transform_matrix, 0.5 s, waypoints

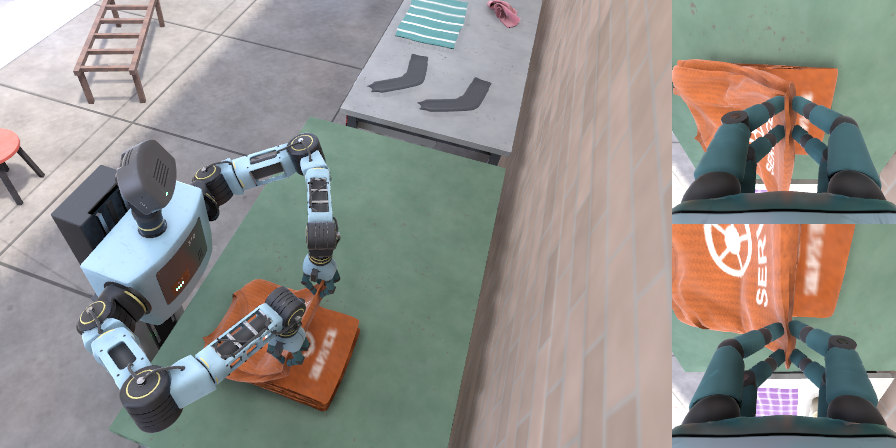R 444 -92 211, 0 0 -100, 100 1 0, 1, tips 17 -6 129, 19 11 130, -19 13 130, -19 -4 131. L 442 119 210, 0 0 -100, 100 1 0, 2, tips 19 14 130, 19 -5 131, -19 -4 131, -19 14 131. Base. Camera 704 -585 1366, -20 61 -76, 93 35 4
right matrix: -0.009 1.000 -0.003 0.444 1.000 0.009 0.001 -0.092 0.001 -0.003 -1.000 0.211; gripper: 0.001; thumb: 0.017 -0.006 0.129; index: 0.019 0.011 0.130; middle: -0.019 0.013 0.130; ring: -0.019 -0.004 0.131
left matrix: -0.012 1.000 -0.003 0.442 1.000 0.012 0.004 0.119 0.004 -0.003 -1.000 0.210; gripper: 0.002; thumb: 0.019 0.014 0.130; index: 0.019 -0.005 0.131; middle: -0.019 -0.004 0.131; ring: -0.019 0.014 0.131
base: 0.000 0.000 0.000

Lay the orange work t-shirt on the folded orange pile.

right matrix: -0.009 0.980 -0.200 0.521 1.000 0.008 -0.005 -0.092 -0.004 -0.200 -0.980 0.122; gripper: 0.000; thumb: 0.018 0.018 0.113; index: 0.019 -0.029 0.100; middle: -0.019 -0.028 0.100; ring: -0.019 0.035 0.096
left matrix: -0.012 0.979 -0.203 0.519 1.000 0.011 -0.004 0.119 -0.002 -0.203 -0.979 0.121; gripper: 0.000; thumb: 0.019 -0.015 0.113; index: 0.019 0.036 0.095; middle: -0.019 0.035 0.096; ring: -0.019 -0.028 0.099
